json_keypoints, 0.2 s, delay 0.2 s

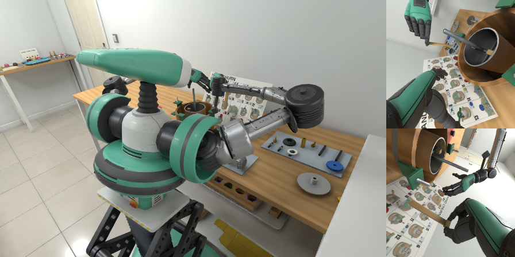R 562 -37 297, 93 -19 -31, 20 98 0, 6, tips 15 31 124, 16 59 125, 7 45 63, -10 43 56, -22 42 51. L 626 172 224, 45 -3 -89, 7 100 0, 96, tips 15 26 115, 21 -119 116, 4 -120 117, -13 -120 113, -27 -114 95. Base. Camera -322 -496 669, 67 53 -52, 57 -82 -9
{"right": {"points": [450.7, -14.6, 334.7, 559.8, -50.1, 297.1, 565.0, -24.4, 297.1], "thumb": [15.0, 30.9, 124.1], "index": [15.9, 59.0, 125.3], "middle": [6.9, 45.3, 62.5], "ring": [-10.0, 43.0, 55.6], "little": [-22.0, 41.8, 50.7]}, "left": {"points": [571.3, 176.0, 331.3, 629.7, 230.3, 224.6, 621.6, 114.6, 224.2], "thumb": [14.7, 26.0, 115.3], "index": [20.7, -119.2, 115.8], "middle": [4.1, -119.9, 116.6], "ring": [-12.7, -120.4, 113.3], "little": [-27.4, -113.8, 95.2]}, "base": [0.0, 0.0, 0.000]}

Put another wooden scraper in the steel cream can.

{"right": {"points": [386.0, 50.1, 330.9, 505.3, 44.0, 316.1, 504.7, 64.0, 316.1], "thumb": [16.1, 42.6, 120.7], "index": [17.6, 48.4, 121.6], "ring": [-10.2, 43.2, 55.5], "little": [-21.6, 41.8, 50.7]}, "left": {"points": [571.3, 175.8, 331.1, 629.8, 230.2, 224.3, 621.6, 114.4, 224.0], "thumb": [15.2, 26.9, 114.7], "index": [20.7, -119.2, 115.9], "middle": [4.1, -119.9, 116.7], "ring": [-12.6, -120.4, 113.2], "little": [-28.2, -115.7, 92.9]}, "base": [0.0, 0.1, 0.000]}
